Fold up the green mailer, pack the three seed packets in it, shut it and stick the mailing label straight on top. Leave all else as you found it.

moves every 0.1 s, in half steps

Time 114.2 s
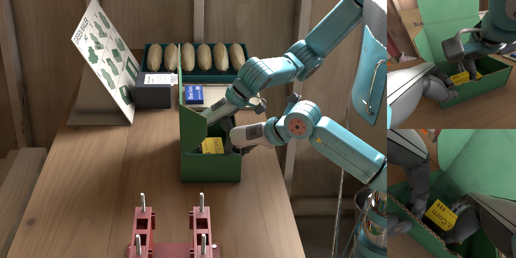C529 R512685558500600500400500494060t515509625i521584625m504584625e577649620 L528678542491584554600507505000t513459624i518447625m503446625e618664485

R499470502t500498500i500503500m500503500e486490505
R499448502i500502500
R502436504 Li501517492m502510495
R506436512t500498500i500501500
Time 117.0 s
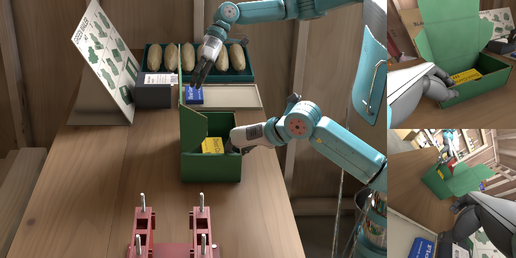C529 R504670629464592487480479404063t515507624i521586625m504587626e591626677 L528678542491584554600507506000t515458624i522446625m505446625e618664485

R479526550506464512500
R480526545504468511500
R483520535504476508500t500501500
R488514521504484505500
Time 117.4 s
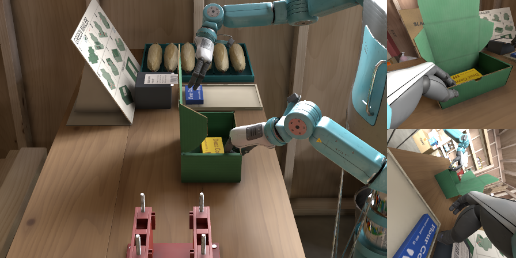C529 R499675638461590480504480402063t515507624i521586625m504586625e583627671 L528678542491584554600507506000t515458624i522446625m505446625e618664485

R496508512503492502500
Lt502477489i498515493m500511494
hold
R500500500500500500500
hold
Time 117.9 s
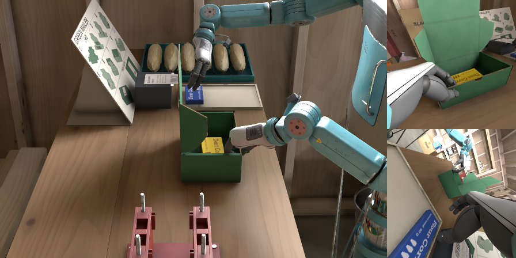C529 R499676640460589479508481402062t515508624i521586625m504586625e582627670 L528678542491584554600507506000t515459624i524447625m504447625e618664485

hold
R484518498
R468536496
R464538495
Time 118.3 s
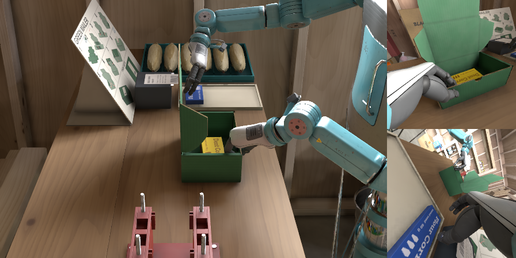C529 R495680639460589479509481402062t515508624i521586625m504586625e578627666 L528678542491584554600507506000t515459624i524447625m504447625e618664485

R470530497
R486526499
R500522500
R516514502
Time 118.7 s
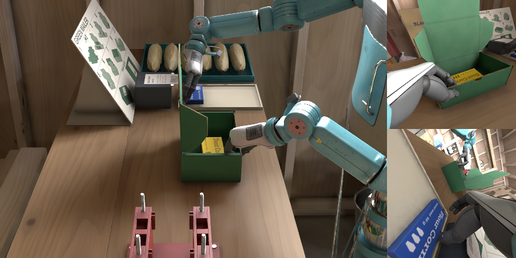C529 R493685639460589479509481402062t515508624i521586625m504586625e572627659 L528678542491584554600507506000t516459624i524447625m504447625e618664485

R526506502
R540502503 Lt502476489m501510495
R547500501
R542500502
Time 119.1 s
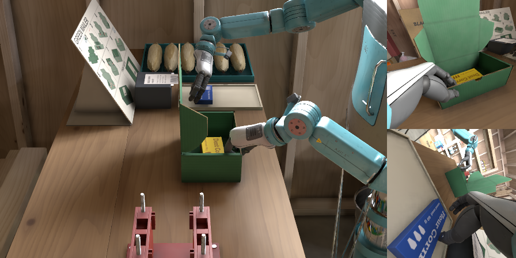C529 R501686639460590480508482402062t515508624i521586625m504586625e581631667 L528678542491584554600507506000t516459624i524447625m504447625e618664485

R530498500
R520496500t501499500
R512490501e512492517
R506480499
